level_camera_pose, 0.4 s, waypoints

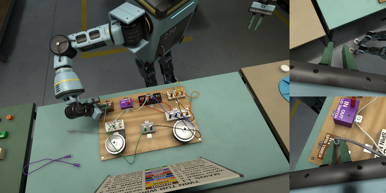R -256 865 407, 52 74 43, 65 -1 -76, 11. L 588 687 810, -23 82 -52, -91 1 42, 23. Base. Camera 916, -4 88 48, 100 5 0
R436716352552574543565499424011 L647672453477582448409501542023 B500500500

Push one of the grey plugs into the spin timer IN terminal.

R436716352551575542564499423026 L647671452477582448409501542023
